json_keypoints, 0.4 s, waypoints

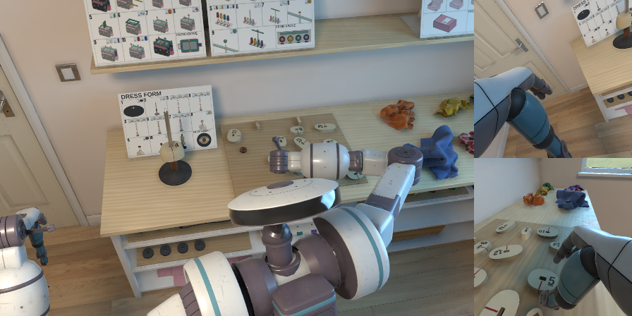R 663 -407 869, 48 -18 -86, -27 -96 5, 42, tips 21 15 153, 22 101 155, 9 54 93. L 503 597 1106, 0 0 -100, -100 0 0, 119, tips 22 14 152, 30 -130 154, 6 -130 154. Base. Camera -305 301 2150, 63 -27 -73, -38 -92 1
{"right": {"points": [606.3, -385.8, 972.1, 671.8, -377.7, 867.3, 654.9, -436.9, 870.2], "thumb": [21.4, 15.2, 153.5], "index": [21.6, 100.6, 154.5], "middle": [8.9, 53.9, 93.2]}, "left": {"points": [502.5, 597.1, 1226.0, 433.2, 596.9, 1106.0, 572.2, 596.7, 1106.1], "thumb": [21.5, 13.7, 151.9], "index": [29.9, -129.7, 153.6], "middle": [5.8, -130.2, 154.5]}, "base": [0.0, 0.0, 0.000]}

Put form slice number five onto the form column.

{"right": {"points": [630.0, -400.2, 935.2, 694.3, -392.9, 829.5, 676.8, -452.4, 832.9], "thumb": [21.1, 14.8, 153.4], "index": [21.5, 100.7, 154.6]}, "left": {"points": [502.7, 597.1, 1225.8, 433.4, 596.9, 1105.7, 572.4, 596.7, 1105.9]}}
